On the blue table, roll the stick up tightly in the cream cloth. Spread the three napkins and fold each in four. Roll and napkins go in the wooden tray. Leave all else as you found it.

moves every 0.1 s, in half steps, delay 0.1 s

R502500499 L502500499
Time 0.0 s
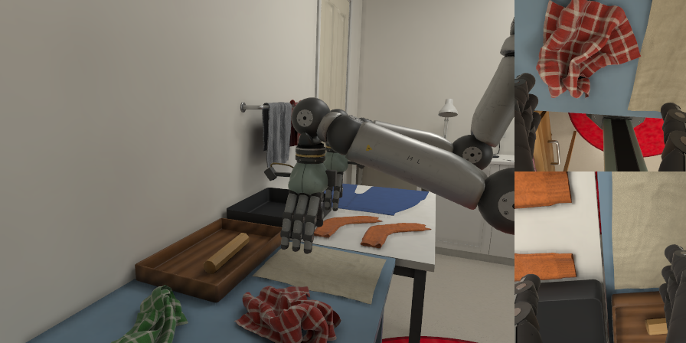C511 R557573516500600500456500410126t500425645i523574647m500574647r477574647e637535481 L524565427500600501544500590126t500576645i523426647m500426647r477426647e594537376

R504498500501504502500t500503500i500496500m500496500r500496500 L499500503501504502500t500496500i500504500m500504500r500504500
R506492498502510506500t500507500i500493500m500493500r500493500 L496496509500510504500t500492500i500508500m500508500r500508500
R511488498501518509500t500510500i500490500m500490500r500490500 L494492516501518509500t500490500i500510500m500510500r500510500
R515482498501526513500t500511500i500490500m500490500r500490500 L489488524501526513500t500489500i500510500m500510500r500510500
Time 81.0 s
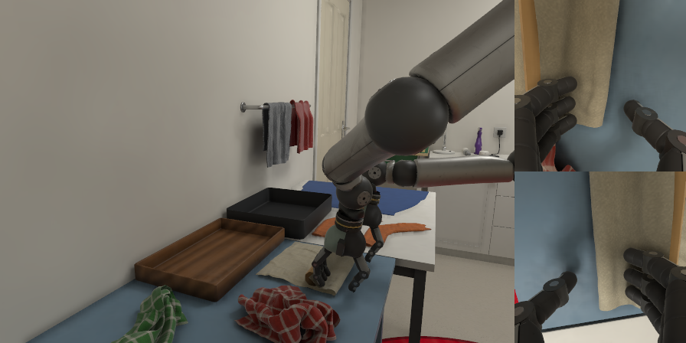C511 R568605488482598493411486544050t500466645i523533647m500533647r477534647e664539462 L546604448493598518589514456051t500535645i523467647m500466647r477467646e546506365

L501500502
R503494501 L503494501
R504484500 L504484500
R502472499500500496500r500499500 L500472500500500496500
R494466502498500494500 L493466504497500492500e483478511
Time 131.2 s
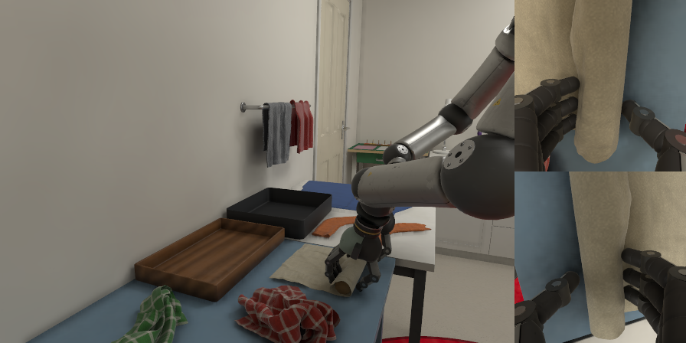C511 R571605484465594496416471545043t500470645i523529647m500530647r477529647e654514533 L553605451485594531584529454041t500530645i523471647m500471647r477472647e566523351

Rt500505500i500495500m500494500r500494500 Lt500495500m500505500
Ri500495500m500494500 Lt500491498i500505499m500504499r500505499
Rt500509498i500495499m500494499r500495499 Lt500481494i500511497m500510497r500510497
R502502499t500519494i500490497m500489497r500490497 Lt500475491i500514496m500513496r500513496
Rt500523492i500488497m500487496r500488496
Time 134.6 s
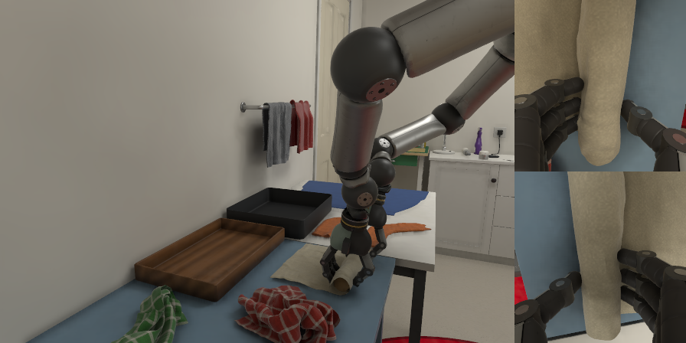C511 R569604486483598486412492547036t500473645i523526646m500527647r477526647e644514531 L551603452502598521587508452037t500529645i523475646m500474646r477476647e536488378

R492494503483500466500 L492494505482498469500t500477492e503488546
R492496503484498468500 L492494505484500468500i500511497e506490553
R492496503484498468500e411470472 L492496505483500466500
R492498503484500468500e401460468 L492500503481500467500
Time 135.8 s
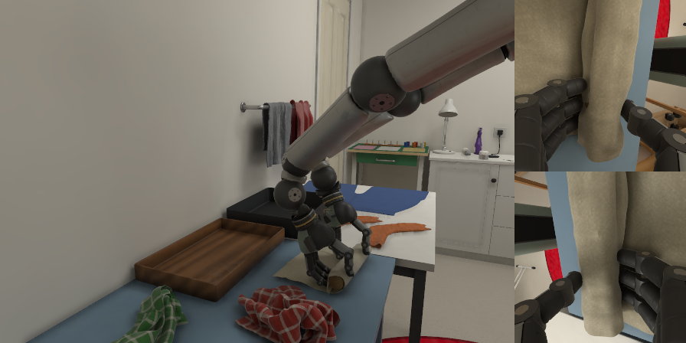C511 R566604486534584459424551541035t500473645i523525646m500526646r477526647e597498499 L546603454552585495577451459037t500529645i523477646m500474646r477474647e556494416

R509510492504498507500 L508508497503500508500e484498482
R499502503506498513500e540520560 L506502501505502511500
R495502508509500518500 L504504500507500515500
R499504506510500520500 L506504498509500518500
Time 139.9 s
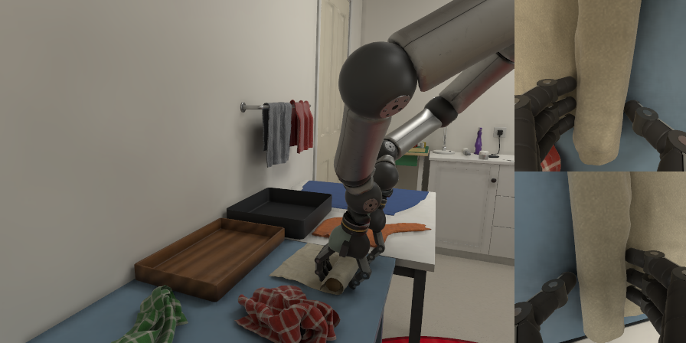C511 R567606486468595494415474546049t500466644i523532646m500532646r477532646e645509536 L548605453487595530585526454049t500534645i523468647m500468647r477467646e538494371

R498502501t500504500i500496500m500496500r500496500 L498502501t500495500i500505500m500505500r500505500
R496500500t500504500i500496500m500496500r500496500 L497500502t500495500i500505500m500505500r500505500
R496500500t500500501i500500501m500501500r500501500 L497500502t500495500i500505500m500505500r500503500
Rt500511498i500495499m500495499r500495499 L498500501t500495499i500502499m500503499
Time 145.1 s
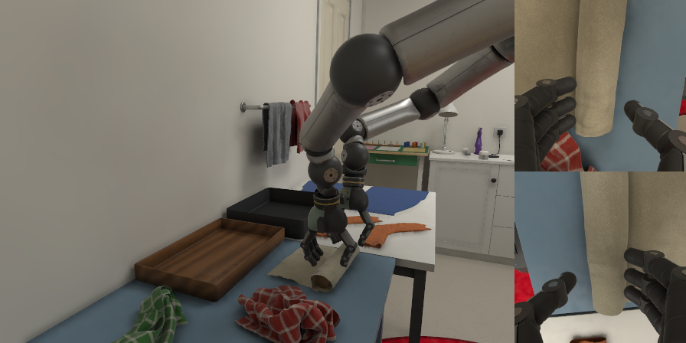C511 R562595489492598482413502549050t500465645i523533646m500533647r477533646e630502534 L543594457511598516587498450051t500535645i523467646m500467646r477466646e537490379

R503500498 L505500497
hold
hold
hold
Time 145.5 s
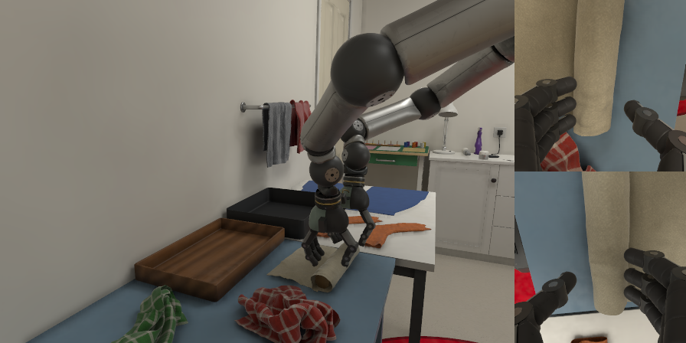C511 R562595489492598482413502549050t500465645i523533646m500533647r477533646e630502534 L543594457511598516587498450051t500535645i523467646m500467646r477466646e537490379

R507496496505500508500t500503500i500497500m500496500r500497500 L507498496505500508500t500497500i500503500m500503500r500503500
R513494491509500518500t500506500i500493500m500493500r500493500 L513494491509500518500t500493500i500506500m500506500r500506500
R517498489510500520500t500510500i500490500m500490500r500490500 L516498488510500520500t500490500i500509500m500510500r500510500
R515504490510500515500t500511500i500488500m500489500r500488500 L515502490511500517500t500488500i500511500m500511500r500511500
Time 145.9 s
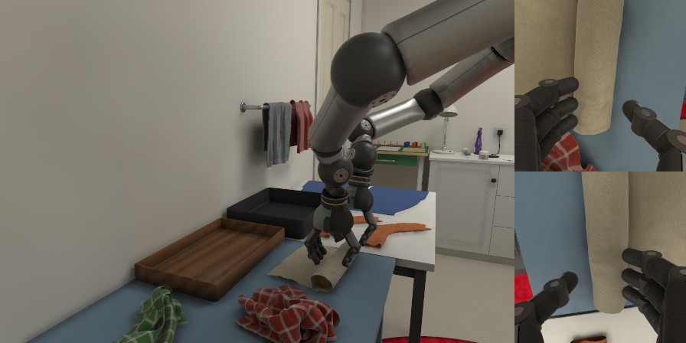C511 R564594488482598487413491549040t500469645i523528646m500528647r477528646e636503537 L545593456502598522586509451041t500530645i523472646m500471646r477471646e537491373

R508508495508500512500t500511500i500488500m500488500r500488500 L508508495508500512500t500488500i500511500m500511500r500511500
R505510497504500510500t500511500i500488500m500488500r500488500 L505510497504500507500t500488500i500511500m500511500r500511500
R503510498t500511500i500495500m500495500r500495500 L502510499502500503500t500495500i500504500m500504500r500504500
R503510501501500502500t500504500i500495500m500495500r500495500 L501508497t500493498i500503499m500504499r500503499
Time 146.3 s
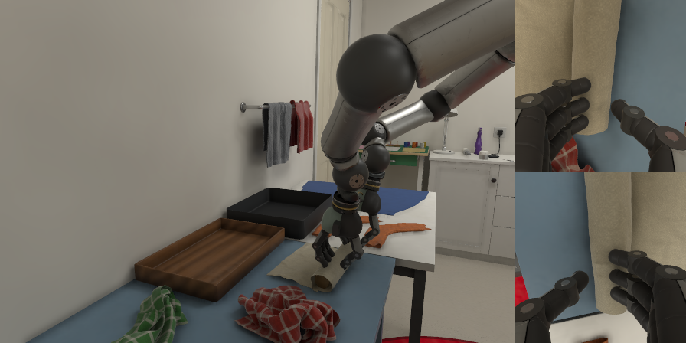C511 R565595487476597491414483549016t500481645i523515647m500515647r477515647e639504538 L546595455496597525586517451017t500518645i523483646m500483646r477483646e537492370

R502508499t500504500i500497500m500497500r500497500 L502508499t500499500i500500501m500501500r500500501
R501508497t500502499i500498499m500497499r500498499 L502508499t500496500i500504500m500504500r500504500
R502508499t500510496i500495498m500494498r500495498 L502508499i500503501
R502508499t500502500i500499500m500499500r500499500e493494500 L501508497t500499500i500501500m500500501r500501500
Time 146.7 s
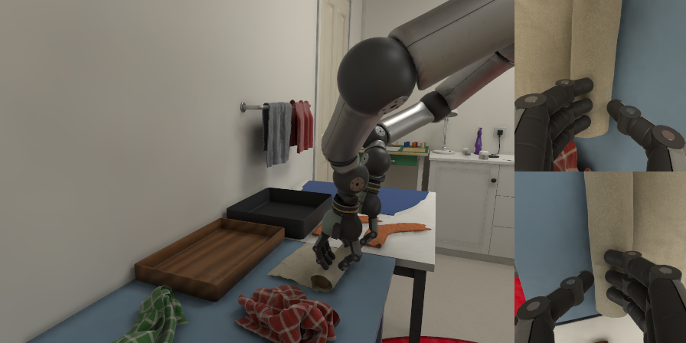C511 R565597487476597491414483549008t500486644i523512646m500512646r477512646e639505537 L546596455496597525586517451012t500515644i523486646m500486646r477485646e538493370

R502508499t500504499i500498500m500498500r500498500 L502508499t500489496i500506498m500505498r500506498
R499506498t500508497i500495499m500495499r500495499 L502508499t500500501i500501500m500501500r500501500
R496504500t500498501i500501500m500501500r500501500 L496504500t500498499i500502499m500502499
R489500505t500497502i500502501r500502501 L489500505t500492497i500505499m500505499r500504499
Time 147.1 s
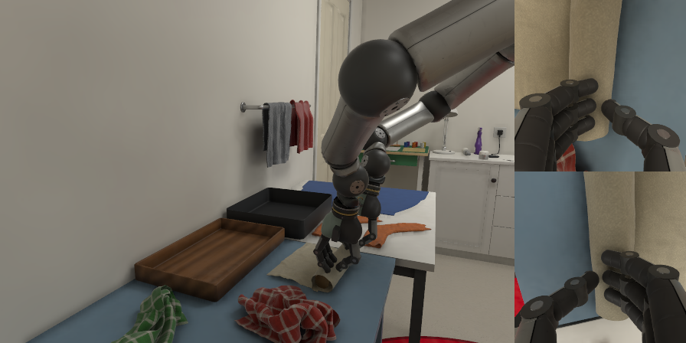C511 R565598487476597491414483549000t500492642i523509645m500508646r477509645e639505537 L546598455496597525586517451006t500512644i523488646m500488646r477488646e538493371

R485500507 L484500508t500485493i500508497m500509497r500507498
R484500508 L484502508t500489495i500506498m500507498r500505498
R484502508r500502501 L485502507t500507504i500496502m500497502r500496503
R487504509 L485504507r500492504
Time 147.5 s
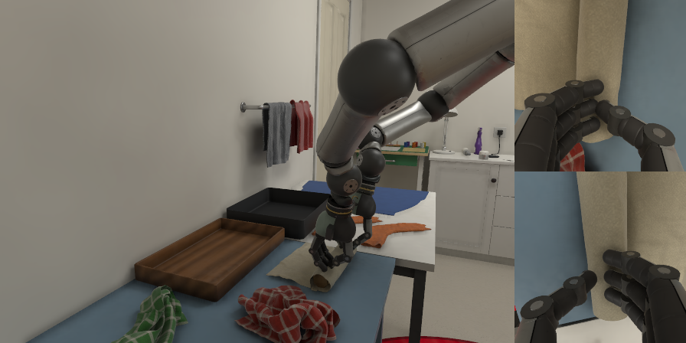C511 R561598489476597491414483549007t500487645i523512647m500512646r477510646e637504536 L542597457496597525586517451000t500505641i523494644m500490646r477495643e538493372

R488506508r500503501 L485506507t500509504r500490505
R487508509r500504502 L485510507r500490505e497494514
R484508508 L485510507m500499500r500489505
R485508507r500503502 L485508507r500491504
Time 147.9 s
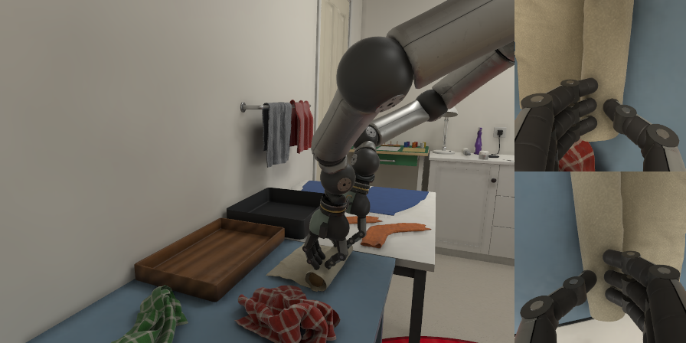C511 R557598491475597491414482549007t500487645i523512647m500512646r477513647e634504536 L538597459495597525586517451007t500513645i523488647m500488647r477487647e538492375

R489506505r500501501 L487506506
R489506505 L487504506
R489506505 L487502506
R487504506r500499500 L485502507r500503499
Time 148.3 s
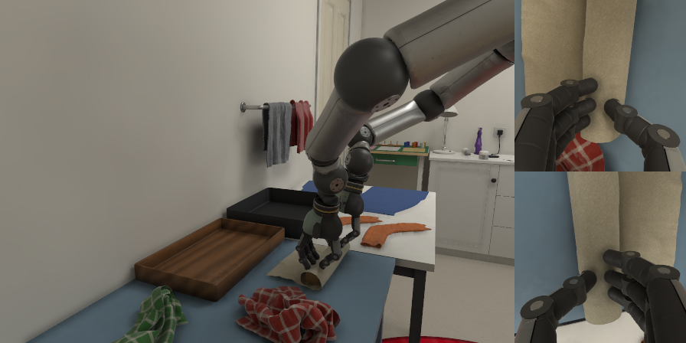C511 R554598493476597491414483549007t500487645i523512647m500512646r477515647e633504535 L535598461496597525586517451008t500513645i523488647m500488647r477482649e538492377

R487504506r500498500 L485502507r500505498
R487504506r500497499 L488502508r500505498
R487502506 L488502508
R487502509 L485502507r500502499
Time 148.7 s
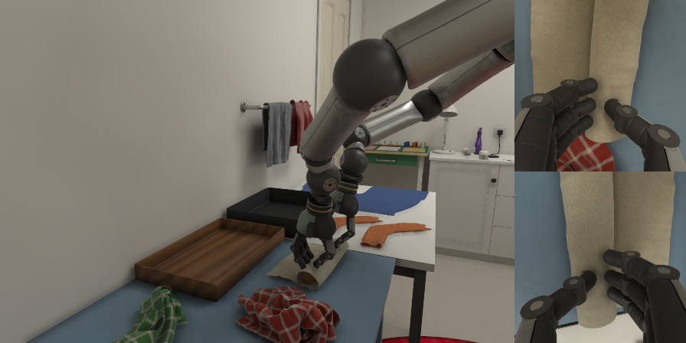C511 R551599494476597491414483549007t500487645i523512647m500512646r477513647e631504534 L532598463496597525586517451008t500514645i523488647m500488647r477487647e538492379

R485502507 L485502507
R485504507t500499500 L485504507
R485506507 L484506508
R484506508 L485506507
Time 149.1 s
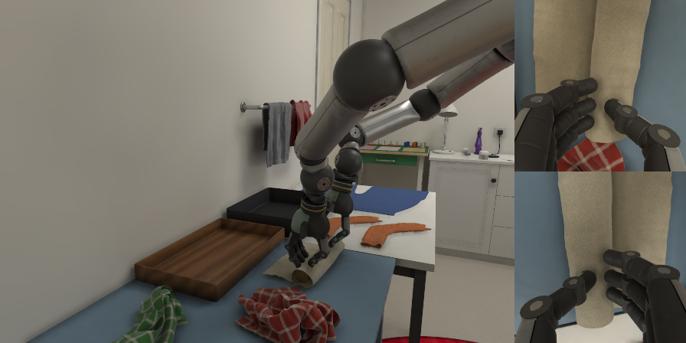C511 R548599496476597491414483549007t500487645i523512647m500512646r477512647e628503533 L528598464496597525586517451008t500514645i523488647m500488647r477487647e538492381

R484506508 L485508507
R485508507 L485508507
R492508505e488492496 L490508504
Rt500500501
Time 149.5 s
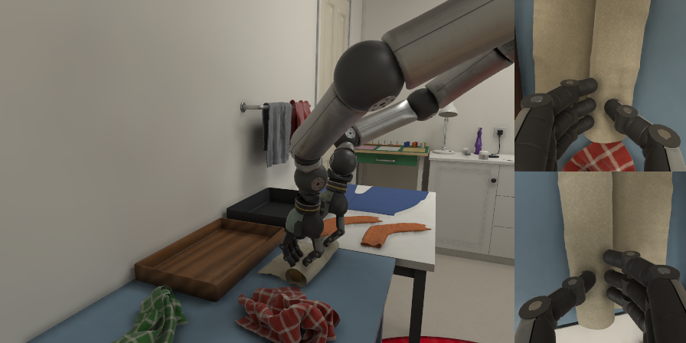C511 R545599498476597491414483549008t500486644i523512647m500512646r477513647e626502531 L526598466496597526585517451008t500514645i523488647m500488647r477487647e539492383

Lr500502500
hold
Rr500498500
R502504499t500495501i500504500m500504500r500502499 L502504496t500503500i500497500m500497500r500499500
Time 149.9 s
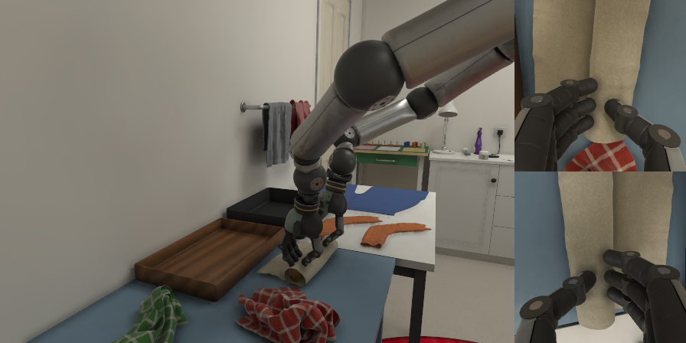C511 R545599498476597491414483549007t500487645i523512647m500512646r477513647e626502531 L525598466496597526585517451008t500514645i523488647m500488647r477487647e539492384

R504498495499500498500t500491501i500507500m500507500r500506499 L504498495499500498500t500508500i500493500m500493500r500494500
R506492494498500497500t500485500i500510500m500510500r500511499 L504492495498500497500t500513499i500490500m500490500r500489499
R504490495498500497500t500482499i500511500m500512500r500512500 L502490496498500497500t500516499i500489500m500489500r500486499
R503490498500500496500t500487499i500512500m500512500r500512500 L503490498498500497500t500513500i500488500m500488500r500487500
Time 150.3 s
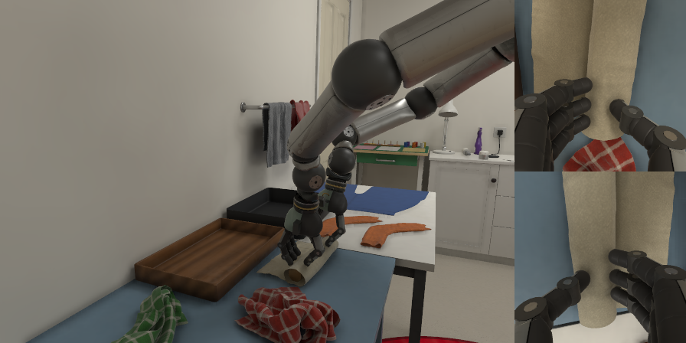C511 R545598497478597489414486549028t500475645i523521647m500521646r477522646e625502532 L526597465497597524586515451026t500524645i523479647m500479647r477479646e538491383

R503494498500500496500t500490500i500512500m500512501r500511501 L503494498498500497500t500511500i500488500m500488500r500489500
R503496498498500497500m500509500 L503496498500500496500i500491500m500491500r500492501
R503498498498500497500 L503498498500500496500r500495500
R503500498498500497500r500502500 L503498498498500497500
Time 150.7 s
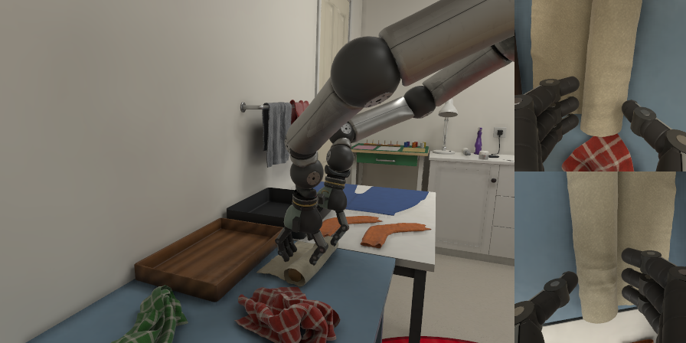C511 R546596497481597488414489549048t500466645i523532647m500532647r477532647e624501531 L526596465500597523586511451048t500534645i523468647m500468647r477468647e538490384

R505500497m500501500 L505500497r500499500
R507500496 L507502496
R508502495 L508504495
R510504496 L507504496501500502500
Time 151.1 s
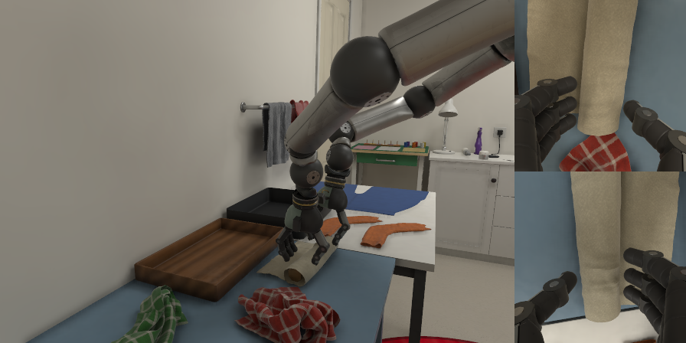C511 R547596496482597488413490549050t500466645i523533647m500533646r477533647e624501531 L527596465501597522586510450049t500534645i523467647m500467647r477467647e538490384

R508504497502500503500 L507502496502500503500
R507504496 L510502496502500503500e495494496
R507504496502500503500 L507504496502500503500
R505506497503500505500 L502506496503500505500
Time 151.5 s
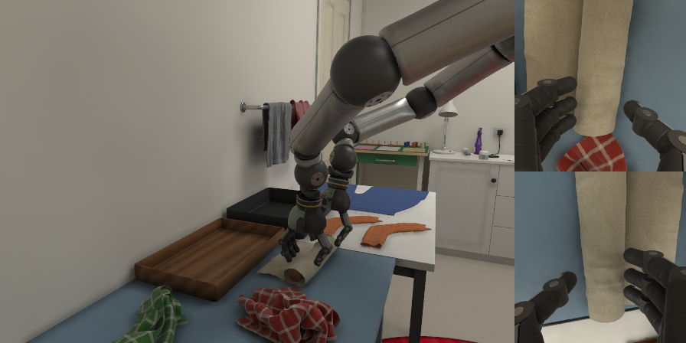C511 R548597496480597489414487549050t500466645i523533647m500533646r477533647e626502532 L528596464499597524586513451049t500534645i523467647m500467647r477467647e538490382

R501512497504500507500 L500512496504500507500
R496518498504500507500 L498518497504500507500
R493520500503500505500 L494520499502500506500
R494520502502500506500 L494520502503500505500
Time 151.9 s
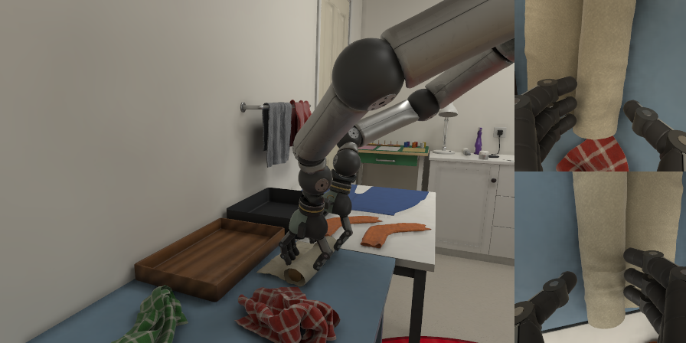C511 R547600496475597492414482548050t500466645i523533647m500533646r477533647e628504532 L527599464494596526585518451049t500534645i523467647m500467647r477467647e538492381

R497520502502500506500 L497520502502500503500
R500520500503500505500 L499520498502500503500
R501518497 L502518499503500505500
R502514499502500503500 L501514497503500505500
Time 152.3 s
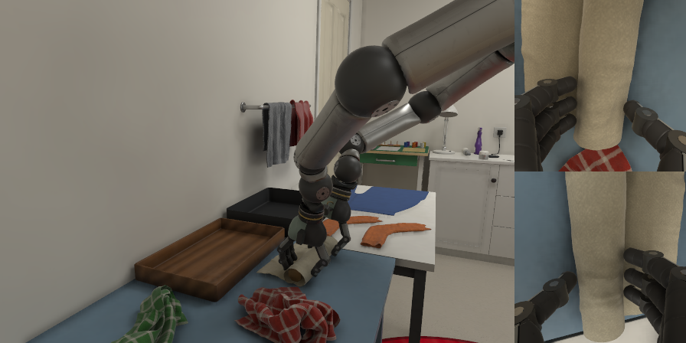C511 R546604496472596493415479548050t500466645i523533647m500533646r477533647e629505531 L527603464491596528585522451049t500534645i523467647m500467647r477467647e540494380

R502510499503500505500 L502510499502500503500
R503506498 L502508499502500503500
R503504498501500502500
hold
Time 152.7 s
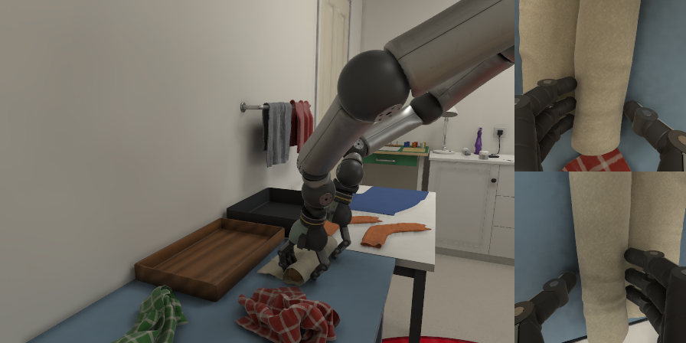C511 R546605496470595495416476548050t500466645i523533647m500533647r477533647e630506531 L527605464489595529584524452049t500534645i523467647m500467647r477467647e540495380

L502500499
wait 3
R502502499i500499500 L500500500
hold
hold
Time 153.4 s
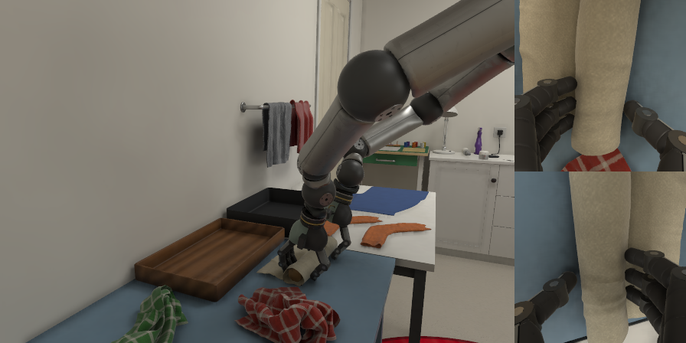C511 R546606496470595495416476548050t500466645i523534647m500533647r477533647e630506531 L526605464489595529584524452049t500534645i523467647m500467647r477467647e540495380

hold
R502502499502500503500t500503500i500496500m500497500r500497500 L502502499502500503500t500497501i500504500m500504500r500503500
R500502500504500507500t500505500i500495500m500495500r500495500 L500502500504500507500t500496501i500505500m500505500r500505500
R498502501i500495500r500495500 L500502500t500495500i500505500m500505500r500505500
R497502502t500505500i500495500m500495500r500495500 L497502502t500495500i500506500m500506500r500505500
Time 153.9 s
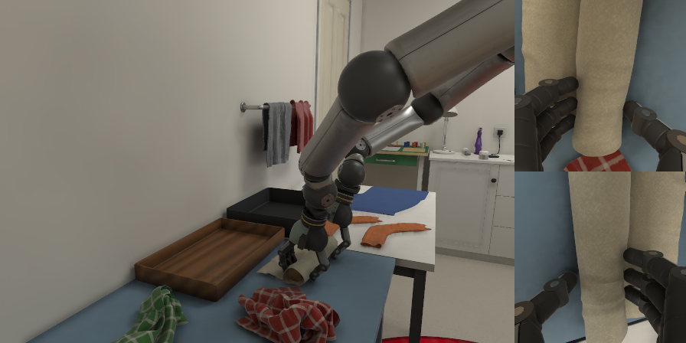C511 R546605496467594496416473547045t500468645i523531647m500531647r477530647e631507531 L526605465487594531583527452044t500532645i523471647m500470647r477469647e540496379

R497502502t500506500i500495500m500495500r500494500 L497500502t500494500i500505500m500506500r500505500
R497502502i500495500m500495500 L498500501t500499500i500501500m500501500r500501500
Rt500505498i500497499m500498499r500497499 Lt500488497i500506498m500506498r500506499
Rt500517495i500491498m500492498r500493498 L500500500t500477492i500512496m500512496r500511497
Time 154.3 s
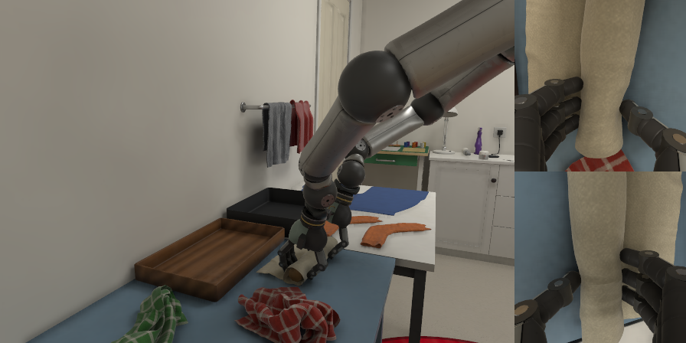C511 R545605497467594496416473548039t500470646i523528647m500527647r477525647e630506531 L526605465487594531583527452039t500530645i523474647m500473647r477473647e540496379

Rt500525491i500487497m500488497r500489497 Lt500472490i500515496m500515496r500514496
Ri500487497r500489497 Lt500475491i500513497m500513497r500513497
Rt500525491
R504500500t500526490i500486496m500487496r500488496 L503500498m500513496
